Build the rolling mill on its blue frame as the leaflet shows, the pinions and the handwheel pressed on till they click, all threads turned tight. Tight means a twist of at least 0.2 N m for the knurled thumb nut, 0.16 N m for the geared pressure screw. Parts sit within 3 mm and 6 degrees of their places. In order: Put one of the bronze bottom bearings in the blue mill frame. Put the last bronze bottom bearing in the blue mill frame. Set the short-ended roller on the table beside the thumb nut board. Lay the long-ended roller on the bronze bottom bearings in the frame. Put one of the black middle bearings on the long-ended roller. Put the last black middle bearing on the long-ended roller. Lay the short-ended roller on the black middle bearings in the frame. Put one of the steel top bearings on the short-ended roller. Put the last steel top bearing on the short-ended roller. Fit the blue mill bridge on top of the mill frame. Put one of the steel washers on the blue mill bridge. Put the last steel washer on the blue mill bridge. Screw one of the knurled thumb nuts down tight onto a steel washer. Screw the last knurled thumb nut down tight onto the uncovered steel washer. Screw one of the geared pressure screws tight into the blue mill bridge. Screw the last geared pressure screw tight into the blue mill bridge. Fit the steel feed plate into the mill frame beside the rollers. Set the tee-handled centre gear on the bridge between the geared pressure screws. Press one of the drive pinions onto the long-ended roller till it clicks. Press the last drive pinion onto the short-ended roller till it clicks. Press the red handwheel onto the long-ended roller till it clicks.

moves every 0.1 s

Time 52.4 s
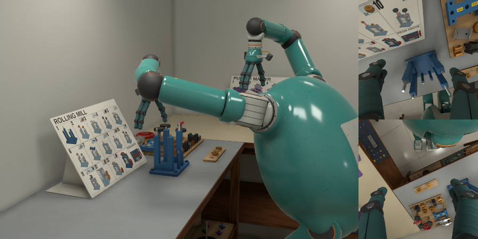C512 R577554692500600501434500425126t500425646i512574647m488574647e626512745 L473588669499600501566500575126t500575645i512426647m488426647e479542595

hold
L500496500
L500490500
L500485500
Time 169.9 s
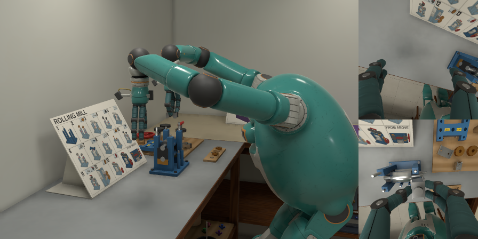C512 R492578674501600504532496595022t500480645i512519646m488519646e524529738 L469578595499600500507500600126t500575645i512426647m488426647e519538542

R485486451e484491453
R485492453
R488508462
R492524474
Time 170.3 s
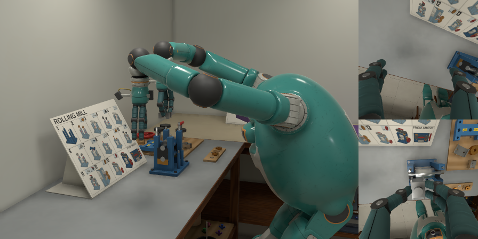C512 R486576654501600504532496595022t500480645i512519646m488519646e517528718 L469578595499600500507500600126t500575645i512426647m488426647e519538542

R496529488
R499525497
R500521500499500500500
R500516500
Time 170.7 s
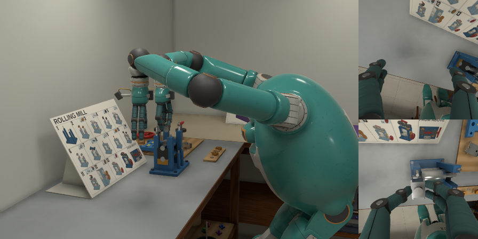C512 R485588650501600503532497595022t500480645i512519646m488519646e515534716 L469578595499600500507500600126t500575645i512426647m488426647e519538542

R500509501
R500503501
R500500500
hold
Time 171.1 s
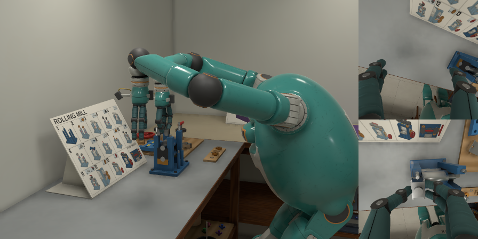C512 R485590650501600503532497595022t500480645i512519646m488519646e514535717 L469578595499600500507500600126t500575645i512426647m488426647e520538542

hold
R500501500499500501500
R500504500
R500505500
R500505500
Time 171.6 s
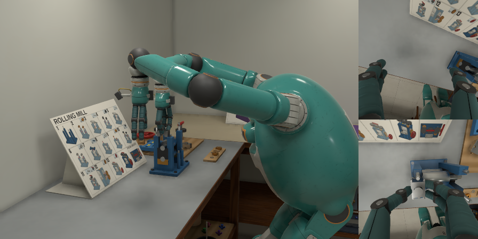C512 R485592650500600502532498595022t500480645i512519646m488519646e514536717 L469578595499600500507500600126t500575645i512426647m488426647e520538542

R500504500
R500504500
hold
hold
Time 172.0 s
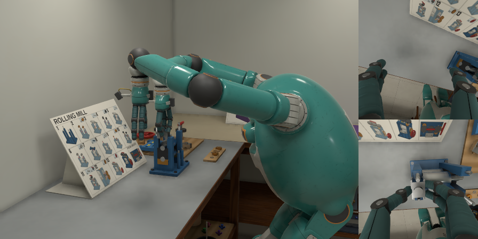C512 R485594650500600502532498595022t500480645i512519646m488519646e514537717 L469578595499600500507500600126t500575645i512426647m488426647e520538542

hold
R500507499
R500514499500499500500
R500516499
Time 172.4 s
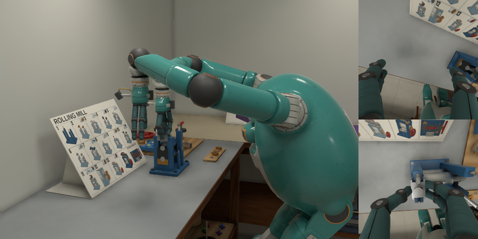C512 R485597650500600502531498595022t500480645i512519646m488519646e513538717 L469578595499600500507500600126t500575645i512426647m488426647e520538542

R500513499
R500508499
hold
hold
Rt500519492i500484494m500485494
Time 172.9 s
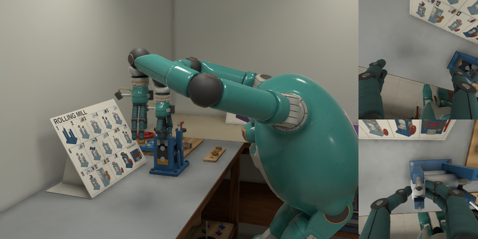C512 R485600650500600502531498595023t500480645i512520646m488520646e513540718 L469578595499600500507500600126t500575645i512426647m488426647e520538542

Rt500507498i500494499m500495499
Rt500499500i500501500m500501500
Rt500498500i500502500m500502500
Rt500497500i500503500m500503500
Rt500496500i500503500m500503500
Rt500497500i500503500m500503500
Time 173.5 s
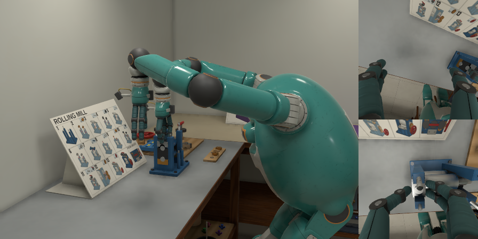C512 R485600650500600502531498595029t500477645i512523647m488523646e513540717 L469578595499600500507500600126t500575645i512426647m488426647e520538542

Ri500503500
hold
Ri500502500
R500501501
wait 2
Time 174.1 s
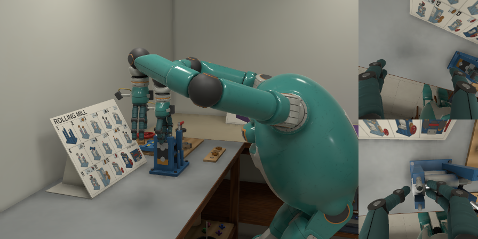C512 R485600650500600502531498595033t500475645i512525646m488524646e513540718 L469578595499600500507500600126t500575645i512426647m488426647e520538542

R500492501t500498500i500503500m500502500
R500481502m500503500
R502468508t500497500i500502500e507482506
R505463516e510479513
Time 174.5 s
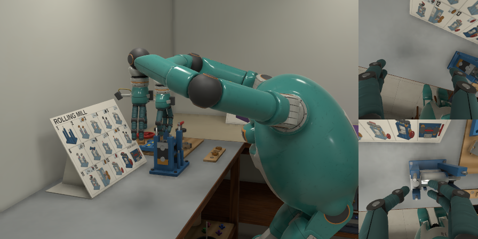C512 R485590653500600502531498595038t500473645i512528646m488527646e514536719 L469578595499600500507500600126t500575645i512426647m488426647e519538542

R509471529i500499500e513483526
R512483541500501500500e516490538
R514499548501501500500
R514508549
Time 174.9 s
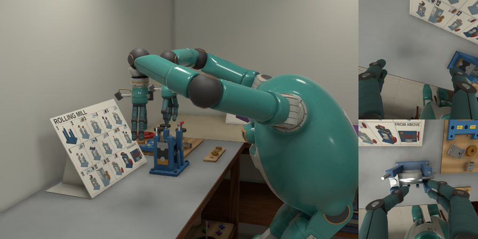C512 R491585671499600503532498595038t500472645i512527646m488527646e521532734 L469578595499600500507500600126t500575645i512426647m488426647e519538542

R514511548
R515512548
R515512548
R514512548e530505536
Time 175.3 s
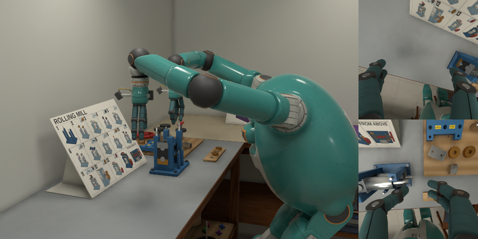C512 R496590690499600503532498595038t500472645i512527646m488527646e532535754 L469578595499600500507500600126t500575645i512426647m488426647e519538542

R514512547e533504534
R514512547e535506532
R514514547501501499500e537506530
R514516546
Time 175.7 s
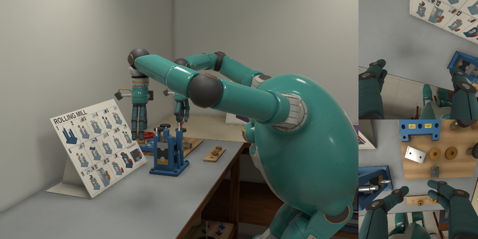C512 R503597713500600503533497595038t500472645i512527646m488527646e547537768 L469578595499600500507500600126t500575645i512426647m488426647e519538542

R513523542
R511532536
R507537526
R504538515
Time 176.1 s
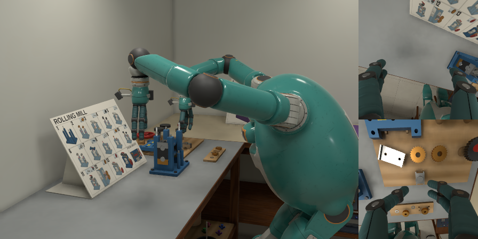C512 R507611727500600504533497594038t500472645i512527646m488527646e559542776 L469578595499600500507500600126t500575645i512426647m488426647e519538542

R502531507
R501520503
R501509500
R500503499
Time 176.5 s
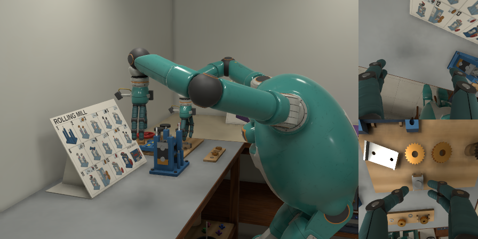C512 R507618728500600504533496595038t500472645i512527646m488527646e559545777 L469578595499600500507500600126t500575645i512426647m488426647e519538542

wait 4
R500499500
hold
hold
hold
R500510500499501500500
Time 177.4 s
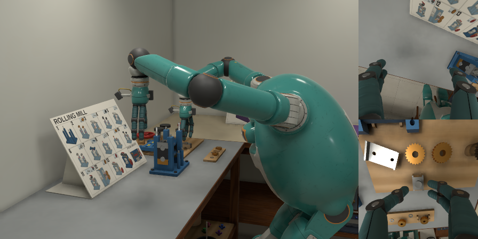C512 R507619728500600504533497594038t500472645i512527646m488527646e559545777 L469578595499600500507500600126t500575645i512426647m488426647e519538542

R500519500
R500521500
R500517500499500500500
R500510500
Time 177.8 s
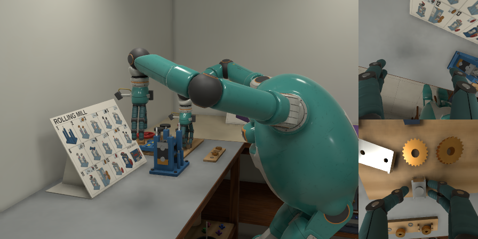C512 R507627728500600502533498594038t500472645i512527646m488527646e558547777 L469578595499600500507500600126t500575645i512426647m488426647e519538542

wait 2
Rt500503500i500496500m500497500
Rt500511500i500489500m500489500
Ri500489500
Rt500502500i500498500m500499500
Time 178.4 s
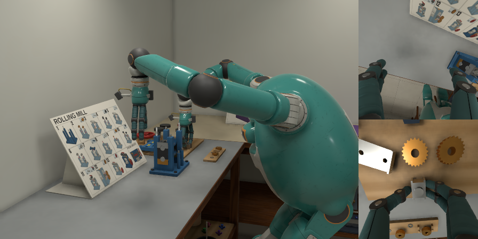C512 R507627728500600502533498594025t500479645i512521647m488521647e558548777 L469578595499600500507500600126t500575645i512426647m488426647e519538542

Rt500507497i500495498m500495498
R500501500t500517492i500487494m500488495
Rt500523489i500482492m500482493
Rt500521490i500483493
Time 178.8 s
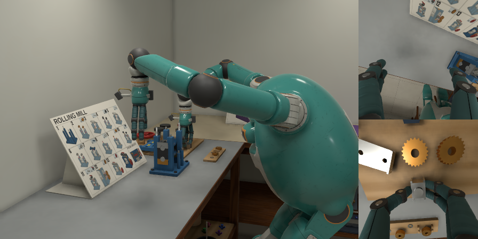C512 R507627728500600502533498594022t500480644i512520646m488520646e558548777 L469578595499600500507500600126t500575645i512426647m488426647e519538542

Rt500523490i500480493m500481493
hold
hold
R500490499
R499480497e502491499
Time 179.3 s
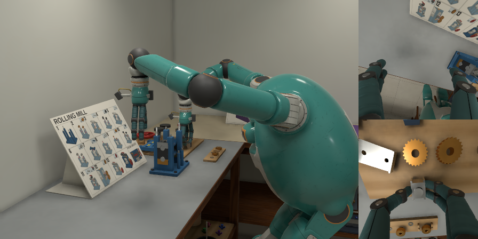C512 R507624728500600502533498594022t500480644i512519646m488520646e558547777 L469578595499600500507500600126t500575645i512426647m488426647e519538542

R497472487e495488495
R494467477
R491466468
R489466463500499500500
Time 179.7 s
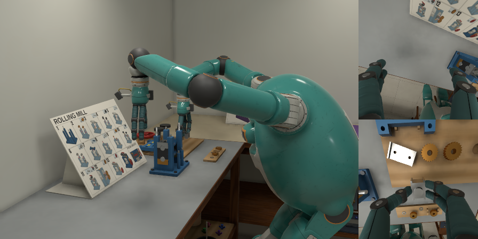C512 R504610717500600502533498594022t500480644i512519646m488520646e553543773 L469578595499600500507500600126t500575645i512426647m488426647e519538542

R489468462
R489468462
R489468462
R489468462
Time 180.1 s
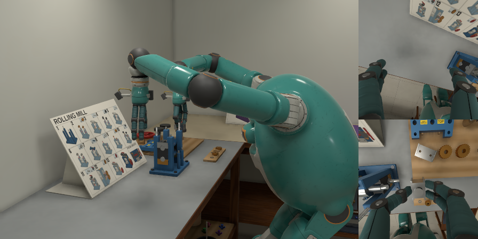C512 R499596700500600502533498595022t500480644i512519646m488520646e540539764 L469578595499600500507500600126t500575645i512426647m488426647e519538542

R489468462e475485471
R489468461500499500500e477483469
R489468462e478484466
R489472463e481486467
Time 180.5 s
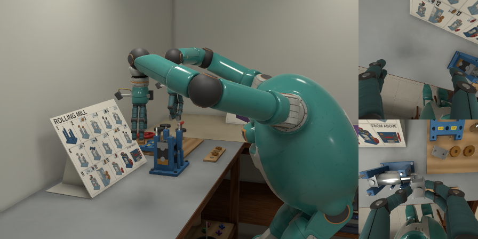C512 R495582683500600502532498595022t500480644i512519646m488520646e530532749 L469578595499600500507500600126t500575645i512426647m488426647e519538542

R492488469
R494505478
R496517489
R499521497
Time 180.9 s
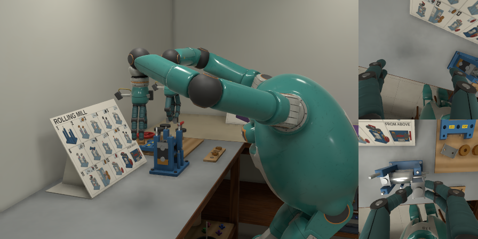C512 R492585675500600502532498595022t500480644i512519646m488520646e524532741 L469578595499600500507500600126t500575645i512426647m488426647e519538542

R500519500
R500515501
R500508500
hold
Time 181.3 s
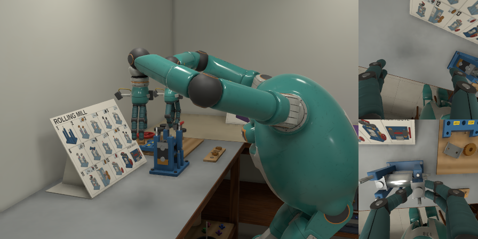C512 R493591675500600502532498595022t500480644i512519646m488520646e523535741 L469578595499600500507500600126t500575645i512426647m488426647e519538542

R500500500
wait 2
R501501500
R501503500500501500500
R501504500
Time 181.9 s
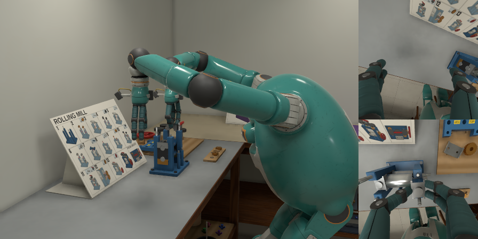C512 R493592675500600502532498595022t500480644i512519646m488520646e523535742 L469578595499600500507500600126t500575645i512426647m488426647e519538542

R500504500
R500504499
R500503499
R500502499
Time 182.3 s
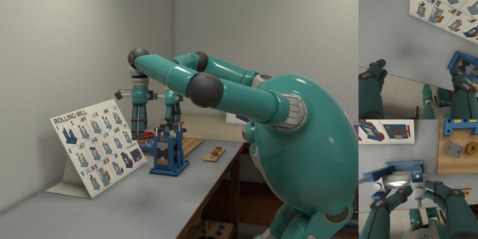C512 R493593675500600502533498594022t500481644i512519646m488520646e523536742 L469578595499600500507500600126t500575645i512426647m488426647e519538542

hold
hold
hold
R500506500
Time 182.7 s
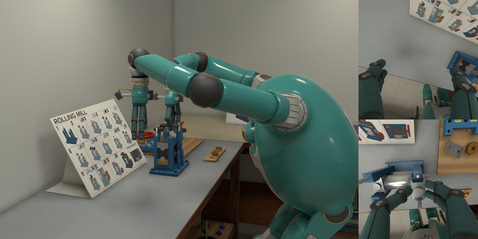C512 R493594675500600502533498595022t500481644i512519646m488520646e523536742 L469578595499600500507500600126t500575645i512426647m488426647e519538542

R500512499500500499500
R500514499
R500512499
R500507499
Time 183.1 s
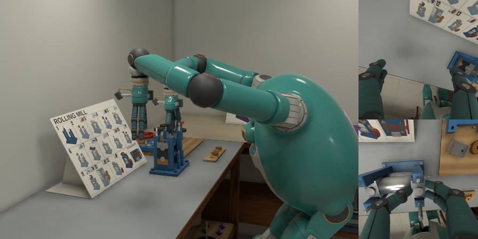C512 R493599675501600502533497594022t500481644i512520646m488520646e522539742 L469578595499600500507500600126t500575645i512426647m488426647e519538542

hold
hold
R500500499500501500500t500517493i500484494m500486495
Rt500506498i500495498m500495499
Rt500499500i500501500m500501500
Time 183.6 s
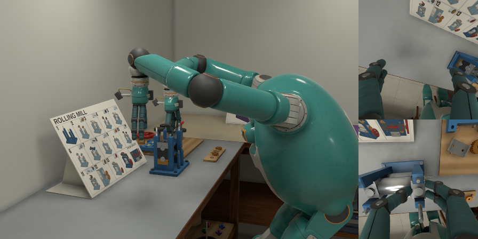C512 R493600675501600502533497594023t500480644i512520646m488520646e522539742 L469578595499600500507500600126t500575645i512426647m488426647e519538542

Rt500498500i500502500m500502500
Rt500497500i500503500m500503500
Rt500497500
Rt500497500i500503500
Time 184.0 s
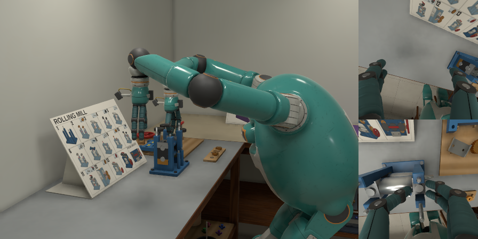C512 R493600675501600502533498594029t500477644i512523646m488523646e522539741 L469578595499600500507500600126t500575645i512426647m488426647e519538542

R500499501t500497501i500503500m500502500
R500491501t500497501
R500480501500501500500t500494501i500505500m500505500e504487499
R498469505500510501500t500491500i500508500m500508500
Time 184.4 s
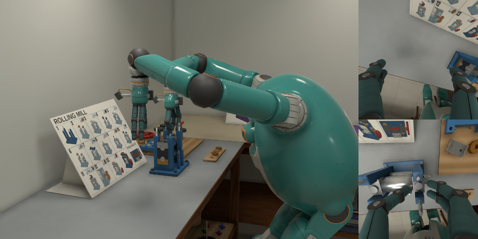C512 R493595675501600502534498594035t500474645i512526646m488526646e523536741 L469578595499600500507500600126t500575645i512426647m488426647e520538542

R495466511500520501500i500507500
R492480518500526501500t500495500
R489498523500529501500
R485514531500530501500
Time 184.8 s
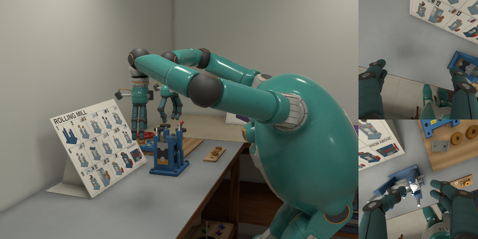C512 R489587682500600501566499576049t500466645i512533647m488532646e527532745 L469578595499600500507500600126t500575645i512426647m488426647e520538542

R483523538500529500500
R482527541500529500500
R482527541500529501500
R482527541500529501500e511508516
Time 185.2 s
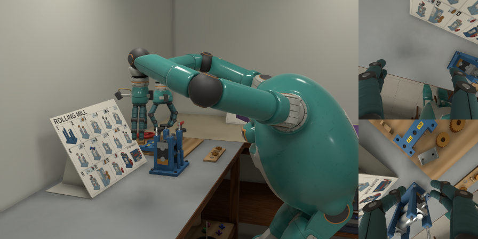C512 R481598699501600501592499539050t500466645i512533647m488533646e531538754 L469578595499600500507500600126t500575645i512426647m488426647e520538542

R482526541500529501500
R482526540500528501500
R482527540500528501500
R483525538500527501500
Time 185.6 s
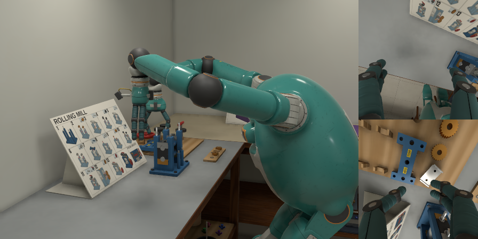C512 R473610717500600500600500496050t500466645i512533647m488533646e534543759 L469578595499600500507500600126t500575645i512426647m488426647e519538542

R484522534500524501500
R488516525500518501500
R493511517500512500500
R497505508500506500500
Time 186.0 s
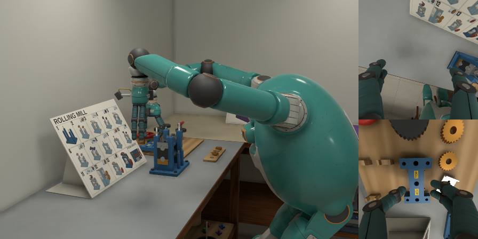C512 R468617729500600499595500468050t500466645i512533647m488533646e534547761 L469578595499600500507500600126t500575645i512426647m488426647e519538542

hold
hold
R500505500
R499511500
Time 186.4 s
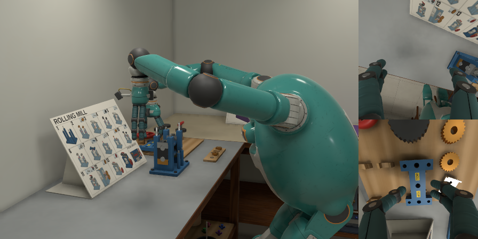C512 R467618730499600499594500467050t500466645i512533647m488533646e534547761 L469578595499600500507500600126t500575645i512426647m488426647e519538542

R499516500500499501500
R499518499
R500515499
R500510499
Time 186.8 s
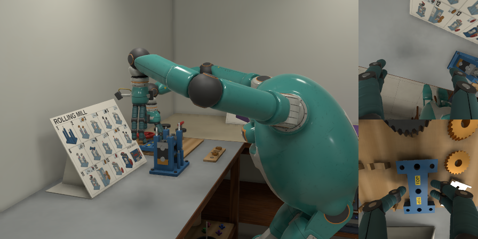C512 R467625729499600499595501467050t500466645i512533647m488533646e533550761 L469578595499600500507500600126t500575645i512426647m488426647e519538542

R500505500
R500502500501500500500
hold
Rt500504500i500496500m500496500
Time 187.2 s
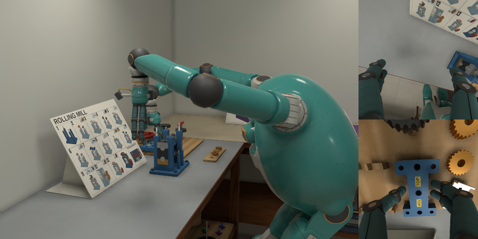C512 R467627729499600500595501467050t500466645i512533647m488533646e533551760 L469578595499600500507500600126t500575645i512426647m488426647e519538542

Rt500512500i500488500m500489500
Rt500506500i500495500m500496500
Rt500509498i500493499m500493499
Rt500520493i500485496m500485496
Rt500531486i500475491m500475492
Rt500532484i500474490m500474490
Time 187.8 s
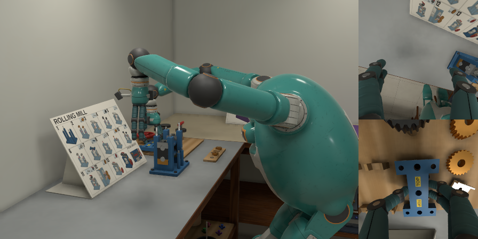C512 R467627729499600500595501467034t500475645i512526646m488525646e533551760 L469578595499600500507500600126t500575645i512426647m488426647e519538542

Rt500533484i500472490m500473490
Ri500473490
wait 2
R501489500
R501477500
R499461498e504482500
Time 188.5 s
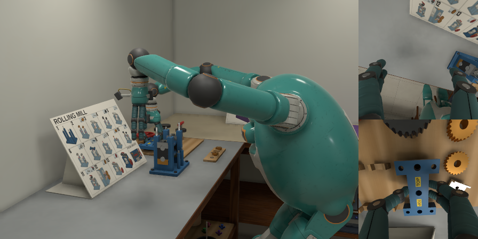C512 R467623730499600500595501467034t500475645i512526646m488526646e534549761 L469578595499600500507500600126t500575645i512426647m488426647e519538542

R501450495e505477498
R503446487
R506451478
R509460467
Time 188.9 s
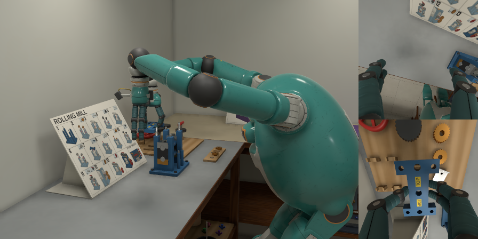C512 R469602724498600500595502467034t500475645i512526646m488526646e535540759 L469578595499600500507500600126t500575645i512426647m488426647e520538542

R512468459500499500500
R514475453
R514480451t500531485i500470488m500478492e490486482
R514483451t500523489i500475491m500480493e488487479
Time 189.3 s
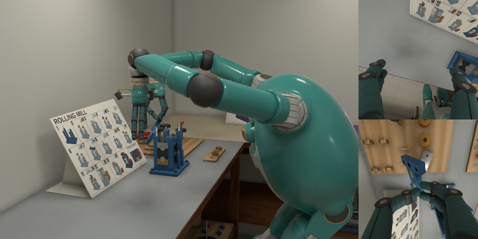C512 R475590704498600500595502468000t500500634i512506640m488506639e532534753 L469578595499600500507500600126t500575645i512426647m488426647e519538542

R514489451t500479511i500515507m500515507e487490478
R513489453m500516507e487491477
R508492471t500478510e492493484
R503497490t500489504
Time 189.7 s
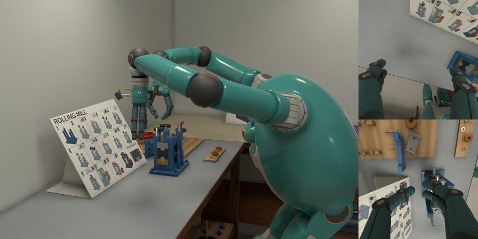C512 R480585686498600500595502468019t500482644i512518646m488518646e527530744 L469578595499600500507500600126t500575645i512426647m488426647e519538542

R500500500
hold
hold
Rt500499500i500502500m500502500
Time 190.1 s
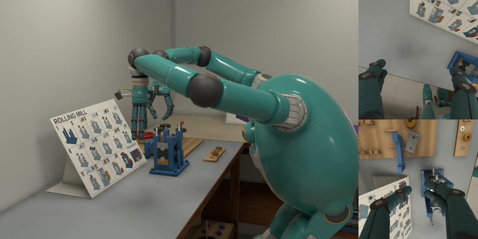C512 R480585686499600500595501468026t500478645i512520647m488521647e527530744 L469578595499600500507500600126t500575645i512426647m488426647e519538542

R500500500t500490500i500511500m500510500
Rt500482500i500519500m500518500
Rt500475500i500525500m500525500
Rt500477500i500523500m500524500
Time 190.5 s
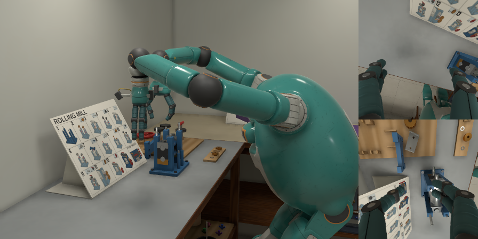C512 R480585686499600500595501468065t500458646i512540647m488540647e527530744 L469578595499600500507500600126t500575645i512426647m488426647e519538542

hold
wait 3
Ri500501500
hold
hold
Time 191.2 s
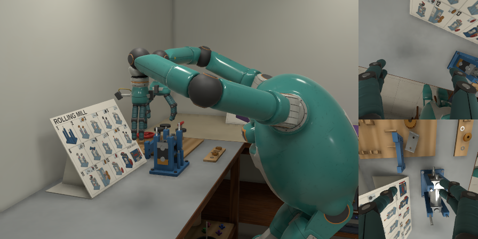C512 R480585686499600500595501468087t500447646i512552647m488552647e527530744 L469578595499600500507500600126t500575645i512426647m488426647e519538542

hold
R499503504t500502500i500499500m500499500
R498507507501500500500t500510500i500491500m500491500
R497509509501501500500t500512500i500489500m500489500
R497510511501501499500i500489500m500489500
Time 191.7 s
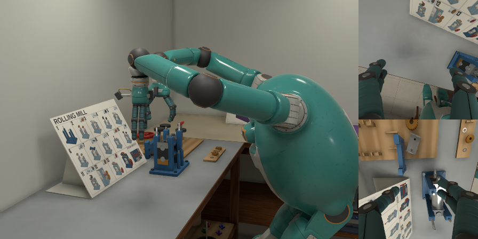C512 R479588688499600501595502468074t500455646i512545647m488546647e527531745 L469578595499600500507500600126t500575645i512426647m488426647e519538542

R496513514501501499500t500506500i500488500m500488500
R495516517501501499500i500488500m500488500
R494517518502501500500t500504500i500488500m500488500
R494518519502501500500t500511500i500488500m500488500
